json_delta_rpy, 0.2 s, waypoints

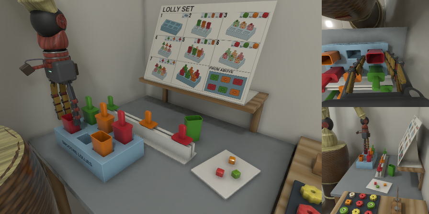R 359 115 109, 0 -1 -100, 9 100 -1, 68. Camera 74 -431 394, 75 51 -42, 57 -82 1

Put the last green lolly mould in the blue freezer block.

{"arm": {"position": {"x": 3.3, "y": -3.7, "z": 29.0}, "rotation": {"roll": 0.2, "pitch": -0.5, "yaw": -1.0}, "grip": 0.36}}
